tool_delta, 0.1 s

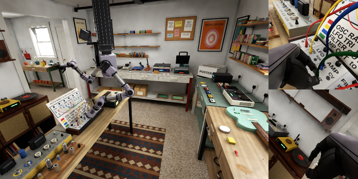R -993 420 1703, -48 87 4, -87 -48 -3, 7, tips 15 31 124, 22 62 125, 5 44 74, -11 40 66, -27 38 60. L -504 770 1156, -40 77 49, 54 -23 81, 0, tips 13 -37 125, 21 -55 126, 5 -45 62, -12 -44 55, -28 -40 51. Base. Camera 1678, -1 38 92, 100 3 0

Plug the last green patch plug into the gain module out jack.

R500500500500500500501t500500500i500500500m500500500r500500500l500500499 L500500500501499500500t504487496i499512495m500500500r500500500l500500500 B500500500
